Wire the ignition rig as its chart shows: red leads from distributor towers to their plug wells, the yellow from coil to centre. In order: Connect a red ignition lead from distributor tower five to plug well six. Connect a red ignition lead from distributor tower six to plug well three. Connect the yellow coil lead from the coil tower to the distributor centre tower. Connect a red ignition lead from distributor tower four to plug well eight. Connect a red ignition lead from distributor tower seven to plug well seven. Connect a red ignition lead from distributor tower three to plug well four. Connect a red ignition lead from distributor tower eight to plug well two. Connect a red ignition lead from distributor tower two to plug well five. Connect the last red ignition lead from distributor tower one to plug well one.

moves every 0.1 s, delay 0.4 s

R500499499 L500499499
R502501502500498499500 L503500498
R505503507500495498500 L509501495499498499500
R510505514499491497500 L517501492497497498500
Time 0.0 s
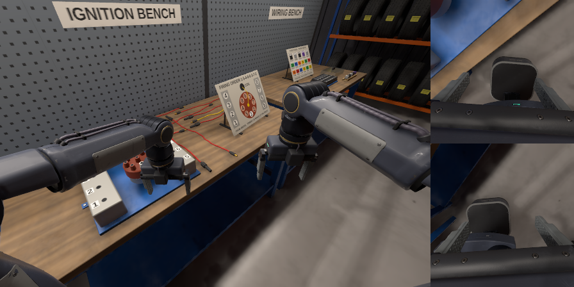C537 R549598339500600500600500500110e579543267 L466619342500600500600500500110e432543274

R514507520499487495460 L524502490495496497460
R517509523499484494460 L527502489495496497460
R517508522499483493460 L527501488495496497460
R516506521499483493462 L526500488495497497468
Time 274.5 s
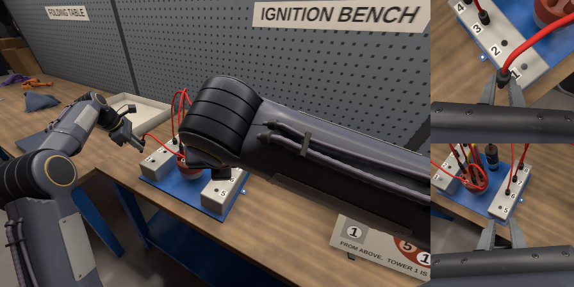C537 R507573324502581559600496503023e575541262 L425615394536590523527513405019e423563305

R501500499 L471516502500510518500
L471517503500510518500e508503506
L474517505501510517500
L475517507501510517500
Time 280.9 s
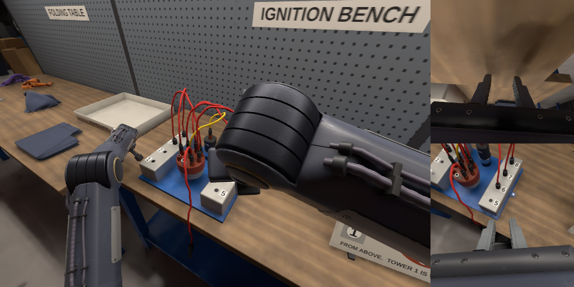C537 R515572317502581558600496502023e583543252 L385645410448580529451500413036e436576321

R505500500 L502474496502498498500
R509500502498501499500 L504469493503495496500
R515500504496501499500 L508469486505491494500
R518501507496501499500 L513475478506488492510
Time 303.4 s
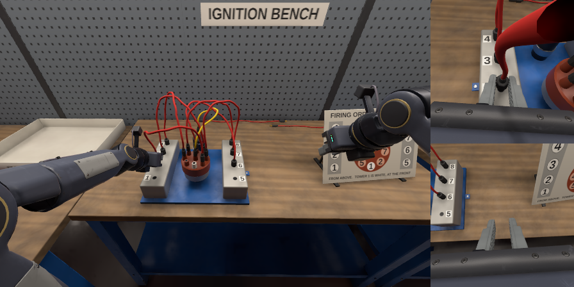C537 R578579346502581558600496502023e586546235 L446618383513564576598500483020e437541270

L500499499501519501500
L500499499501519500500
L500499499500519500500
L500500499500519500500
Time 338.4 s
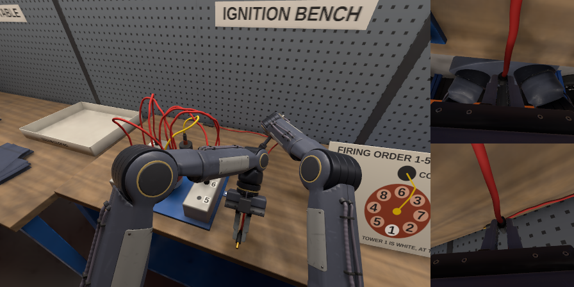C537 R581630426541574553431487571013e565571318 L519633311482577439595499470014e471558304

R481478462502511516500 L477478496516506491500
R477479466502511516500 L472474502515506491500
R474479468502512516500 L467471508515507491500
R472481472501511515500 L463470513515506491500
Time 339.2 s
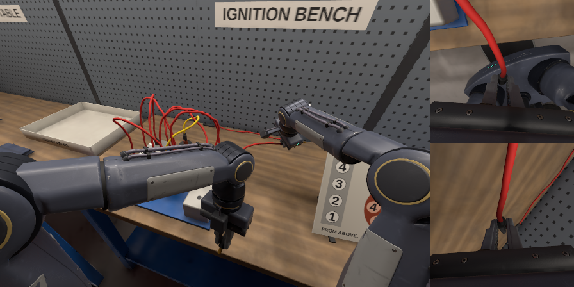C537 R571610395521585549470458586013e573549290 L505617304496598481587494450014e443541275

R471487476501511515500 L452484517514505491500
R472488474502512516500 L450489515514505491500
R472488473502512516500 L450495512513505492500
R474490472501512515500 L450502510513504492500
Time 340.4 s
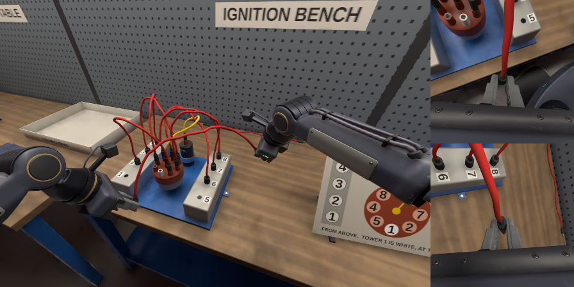C537 R536595363488584553546458578013e579542262 L447605321536587534572498430014e414553224

R460501474501513514500 L493477529508501494500
R457503476501512514500 L502469534507500495500
R456506479501513514500 L509464537506500496500
R459509484500513513500 L514464537502498497500
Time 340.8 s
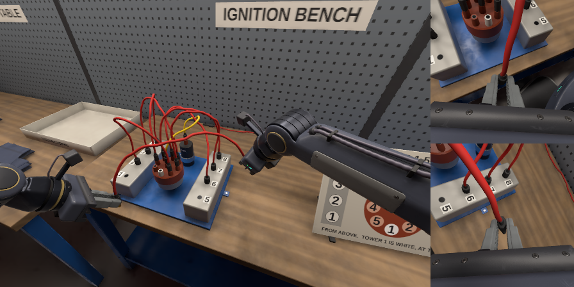C537 R524594351481581556567469567013e581542255 L434607326546576545569501427014e411555222

R459511488500513513500 L518466538499497499500
R466515494500512512500 L521479535497496500500
R474518500501511510500 L520494530496496501500
R484519505501507507500 L518512524497497501500
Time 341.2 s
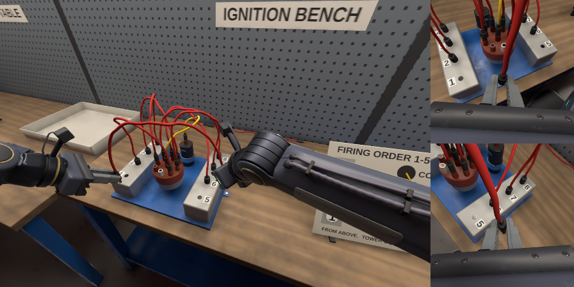C537 R507596341477576561583483553013e581542256 L433595340552568552568504427014e412551232

R492519508500504504500 L516524518498498501500
R496517508 L515531514
R497515508 L514531513
R498512506 L511526510
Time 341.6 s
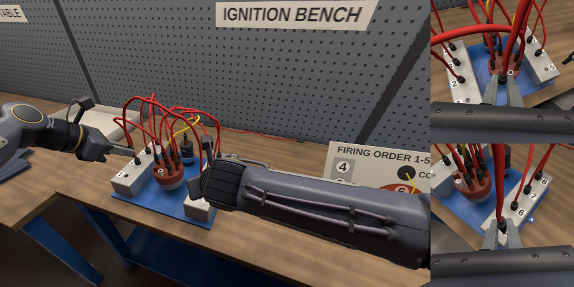C537 R492602338476571566593497537013e573540263 L441586355549570552572501430014e420544246

R499508504 L508518506
R500504501 L504508502
L502502500
hold
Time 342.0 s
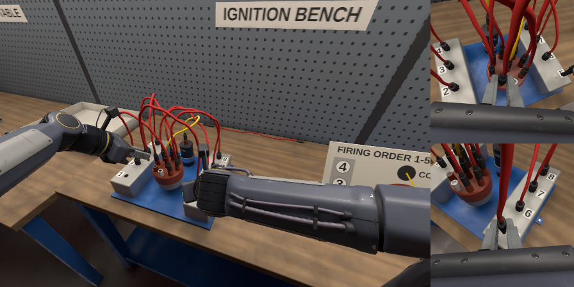C537 R489610342476571566594500534013e568540268 L447598362548571551573500432014e426542255

hold
hold
hold
R501499499 L501499499
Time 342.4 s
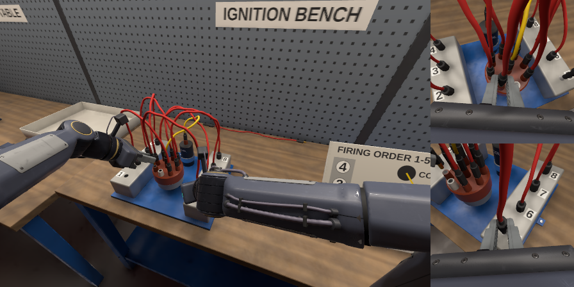C537 R489612343476571567594500534015e566540270 L449603364548571551573500432014e428541258

R502499500
L502499498
hold
hold
hold
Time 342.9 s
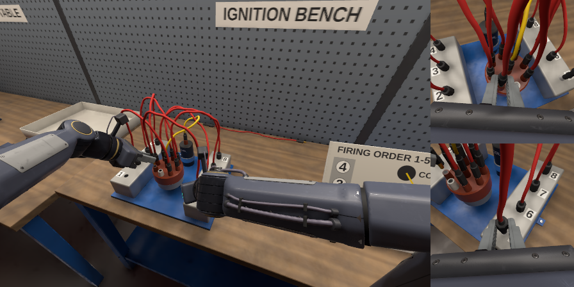C537 R489612343476571567594500534019e567540269 L449603364548571551573500432014e428541258

R501500498 L500500500
R501502498 L500501500500500499500
R500503498 L500503499
R500503498 L500504499
R500503498 L500503499
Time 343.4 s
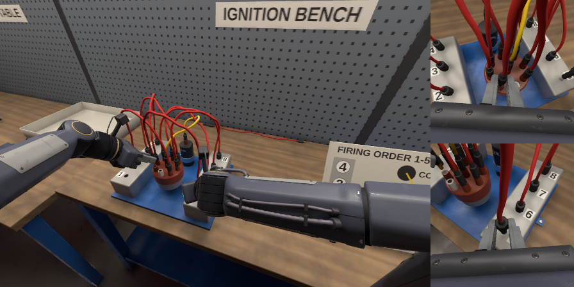C537 R489612343476571567594500534019e567540269 L449603364548571551573500432014e428541258

R501504498 L501503499
R501505498 L501503499
R501505499 L501503499
R500505499 L500503498
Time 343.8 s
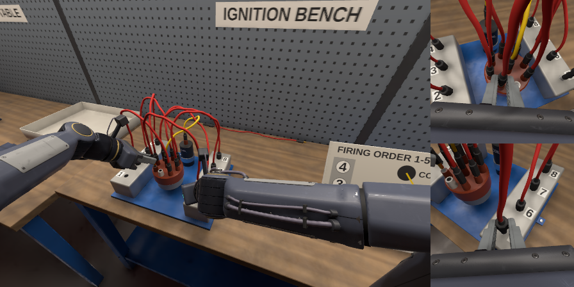C537 R489613343476571567594500534019e566540270 L449604364549571551573499432014e429541259

R500507499 L500503499
R500510499 L500503499
R500512500 L500504499
R500515500 L500506499
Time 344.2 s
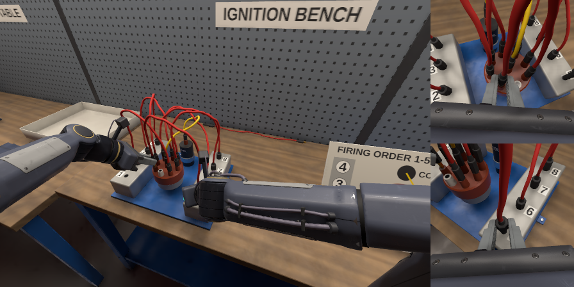C537 R489615343476570567594500534019e566540270 L449606364549571551573499432014e429541260

R501513498 L501507499
R501506497499500500500 L501504499
R501507497 L501504499500500500500
R501508498 L501505499
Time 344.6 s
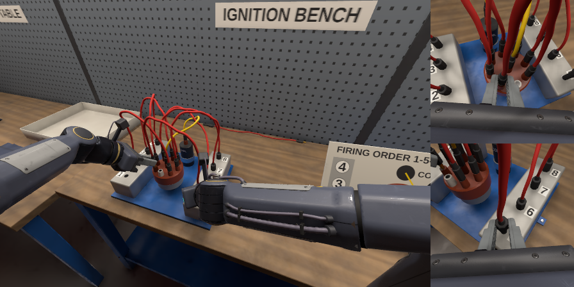C537 R489616343476569568594500534019e565540271 L449607364549570552573499432014e429541260

R501509498 L501506499
R501508498 L501507499
R501509497 L501508499
R501511498 L501509499
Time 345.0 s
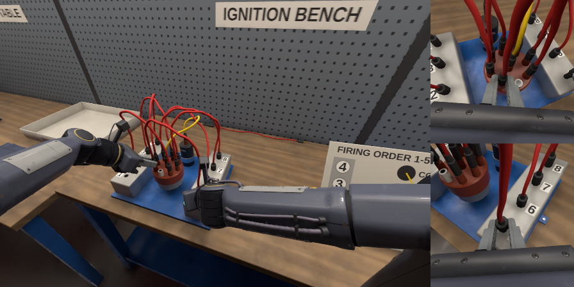C537 R489619343476569568594500534019e564540272 L449608364549570552573499432014e429541260

R501513498 L501510499
R501515498 L501509499
R501516498
R501515498
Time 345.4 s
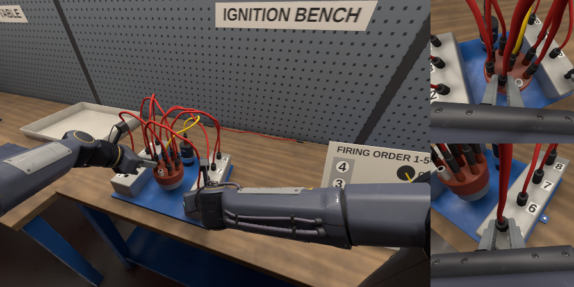C536 R489621344475569568594500534019e563540272 L449609364550569553573499432014e429541261

R501514498
R501512497
hold
L501507499
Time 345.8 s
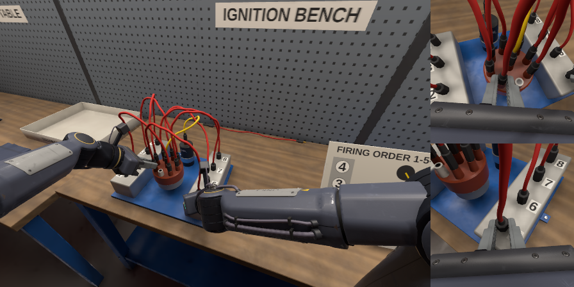C536 R489623344475569568594500534019e562540273 L449610364550569553573499432014e429541261

R501506497 L501505499
R501504497 L501503499
R501502497 L501502499
R501500497 L501500499
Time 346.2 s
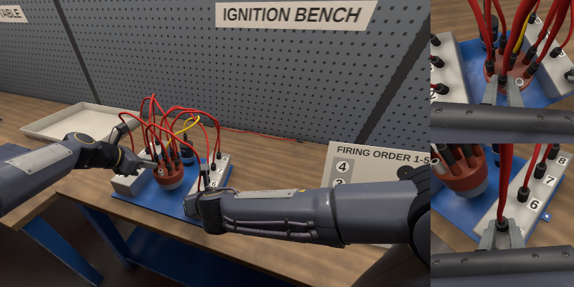C536 R489625344475569568594500534019e561540274 L449610364550569553573499432014e429541261

R501499497 L501498499
R501498497 L501497499
hold
hold
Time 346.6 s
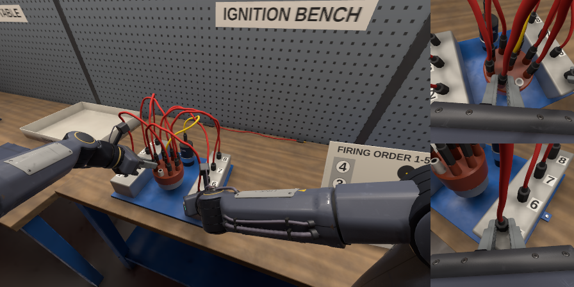C537 R489624343476569568594500534019e561540273 L449610364549570552573499432014e429541261

R501499498500500500500 L501499498500500500500
hold
hold
hold
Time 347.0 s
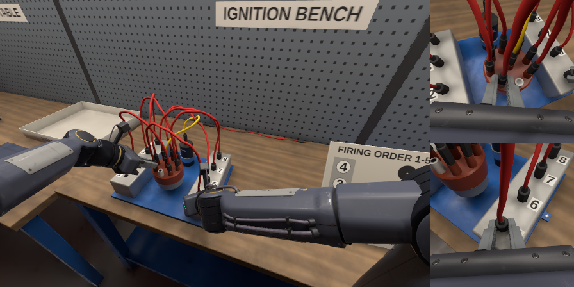C537 R489624343476570567594500534019e562540273 L449610364549571551573499432014e429541260

R501499499 L501499499
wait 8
R501499499500500500510 L501499499500500500510
R501499499500500500509 L501499499500500500509
hold
hold
hold
hold
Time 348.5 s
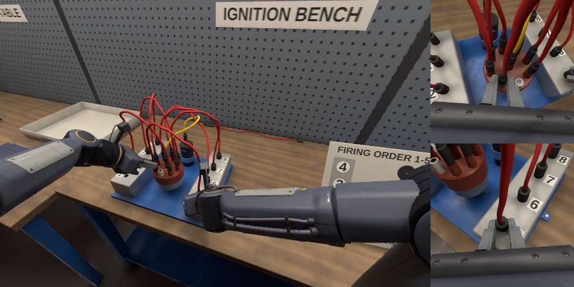C537 R489625343476570567594500534019e562541273 L449610364549571551573499432014e429541261

R501497497 L499497498
R503492493 L497491495501500500500
R504484487 L493483491
R506476483 L489475487
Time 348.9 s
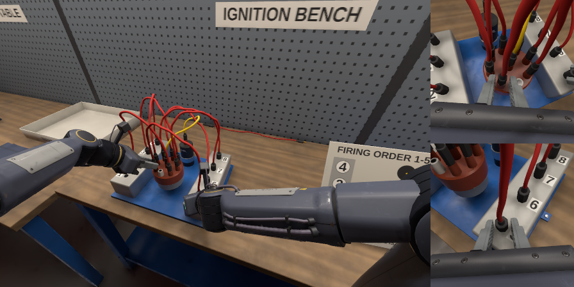C537 R489624343476570567594500534028e562540273 L449610364549571551573499432023e429541261

R507471480 L486469484
R508469479 L485467483
R508470479 L486468483
R509469479 L486468484
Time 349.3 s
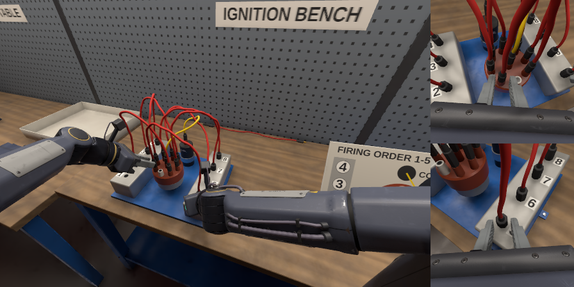C537 R490620340476570567594500534028e564540271 L447605362549570551573499432023e428542258

R514470478498501497500 L488472485
R522472477496502494500 L491481490
R532474477495502491500 L495489494
R543478478493501489500 L499495497
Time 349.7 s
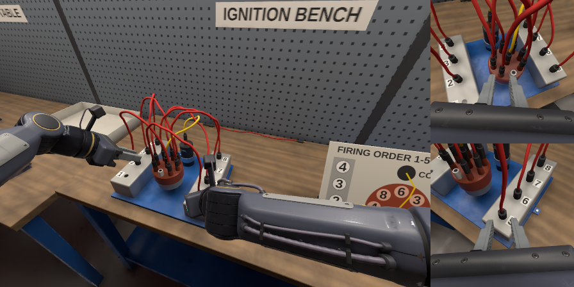C537 R494607332476570567594500534028e573540262 L441592355549570552573499432023e422544248

R550482480492500488540
R553486481492500488540
R554489483492500489540
R555491485491500490540
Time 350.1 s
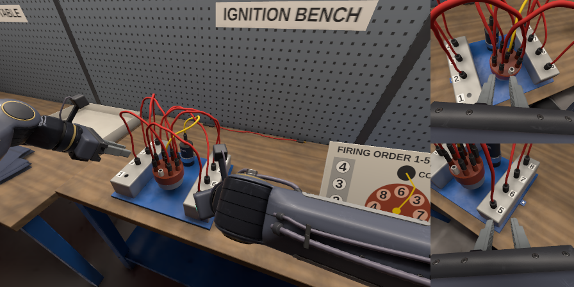C537 R504596323484576563594493532028e582542253 L437585352549570551573499432023e419545244

R556492486491500490540
R556493487491500490540
R549495489493500491538
R538496492494500493500
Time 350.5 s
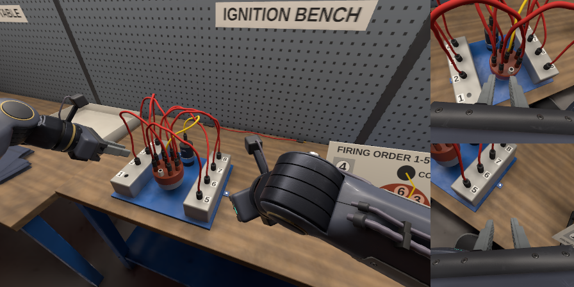C537 R525591315495584554592483535028e592547242 L437585352549570551573499432023e419545244

R524498495496500495500e505504496
hold
R503500499
hold
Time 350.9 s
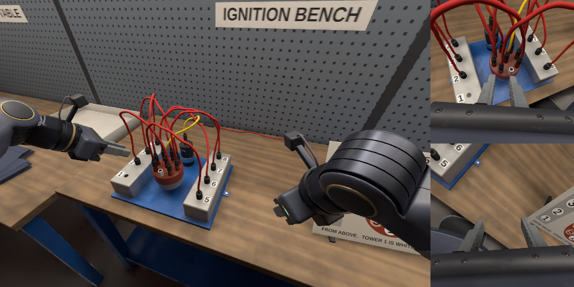C537 R546588310505589545589475538068e598553232 L437585352549570551573499432023e419545244

hold
hold
hold
hold
hold
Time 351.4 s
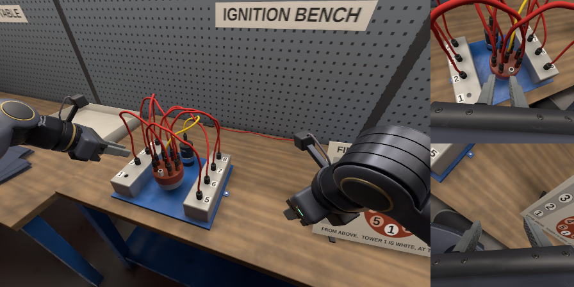C537 R551588310508590542588474539071e599554231 L437585352549570551573499432023e419545244

R500500500
L500499500
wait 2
L500500499
hold
B499501508
B498502524
B496504541
B495505555
B494506564
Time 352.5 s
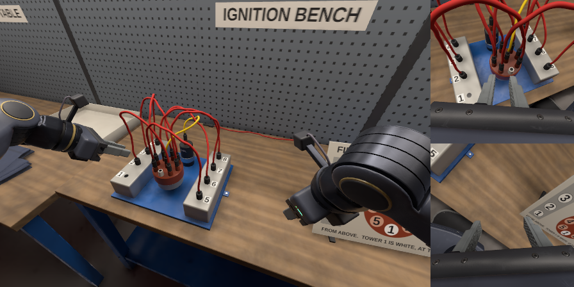C537 R551588310509590542588473539071e599554231 L437585352549570551573499432023e419545244

B493506567
B493506567
B494505556
B496504544
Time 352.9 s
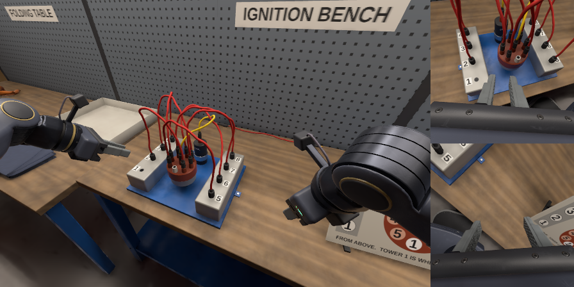C537 R551588310509590542588473539071e599554233 L437585352549570551573499432023e419545242

B498503528
B499502514
B500501514
B500501529
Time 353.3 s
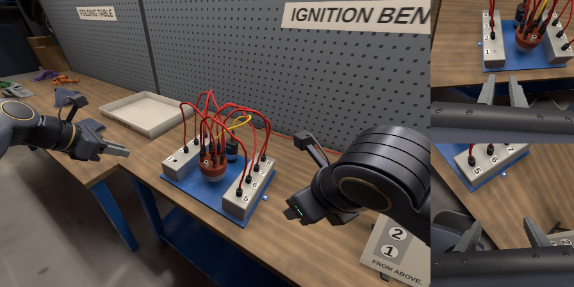C537 R551588310509590542588473539071e599554233 L437585352549570551573499432023e419545243

B501502547
B501503559
B501503566
B501503569
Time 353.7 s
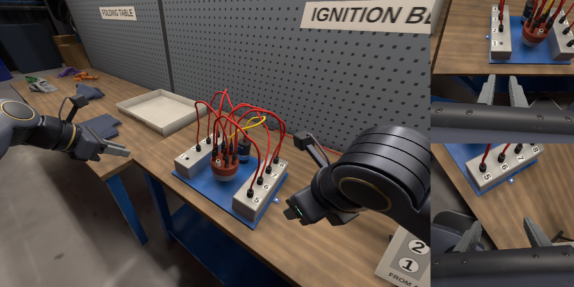C537 R551588310509590542588473539071e599554231 L437585352549570551573499432023e419545244

B501503563
B501503555
B500502539
B500501522
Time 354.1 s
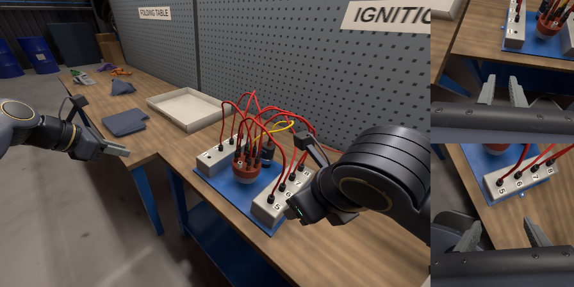C537 R551588310509590542588474539071e599554231 L437585352549570551573499432023e419545244

hold
hold
hold
hold
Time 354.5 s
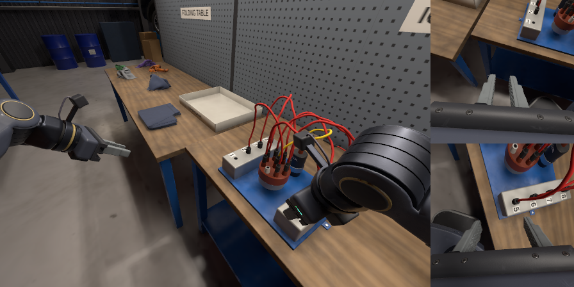C537 R551588310509590542588473539071e599554231 L437585352549570551573499432023e419545244

R510499498498499498500
R522499497496499496500
R537500496494499494500
R548501496491498491500
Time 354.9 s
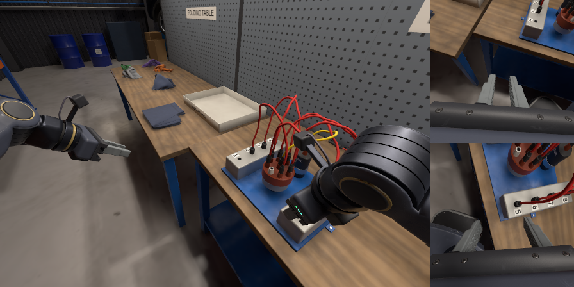C537 R551588310509590542588473539071e599554231 L437585352549570551573499432023e419545244

R556503497489497489500
R558505498488497489500
R560507500487497488500
R559509502487497488500e496495504
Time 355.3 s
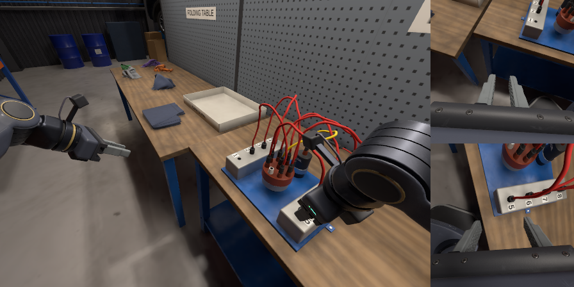C537 R559588309513592538586471541071e600555229 L437585352549570551573499432023e419545244

R558511505487497488500e494493509
R557512508487497488500
R556513510486496488500
R555513511486496488500
